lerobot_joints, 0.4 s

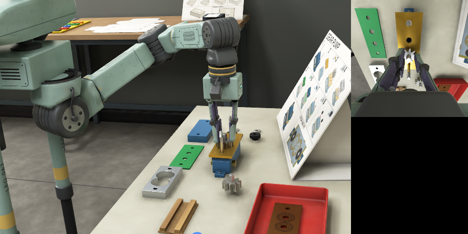R joints -65 108 72 110 66 100 39, 650 41 947, 0 0 -100, 100 0 0, 23. Torso joints 574. Base. Camera 920 -1076 1406, -31 89 -34, 95 31 -7
{"j1.pos": -64.7, "j2.pos": 108.2, "j3.pos": 71.5, "j4.pos": 110.1, "j5.pos": 66.4, "j6.pos": 100.1, "j7.pos": 39.3, "grip.pos": 19, "t1.pos": 573.8, "forward.pos": 0.0, "left.pos": 0.0, "turn_left.pos": 0.0}

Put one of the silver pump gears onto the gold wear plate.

{"j1.pos": -64.7, "j2.pos": 108.9, "j3.pos": 70.6, "j4.pos": 109.2, "j5.pos": 65.5, "j6.pos": 100.9, "j7.pos": 39.6, "grip.pos": 22, "t1.pos": 573.8, "forward.pos": -0.1, "left.pos": 0.0, "turn_left.pos": 0.0}
